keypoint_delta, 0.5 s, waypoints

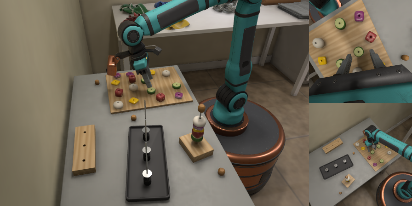R -24 578 875, 31 95 -2, -4 -1 -100, 54. Camera 660, 0 63 78, 100 0 0

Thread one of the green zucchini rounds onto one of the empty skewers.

R500554509500500503501501503
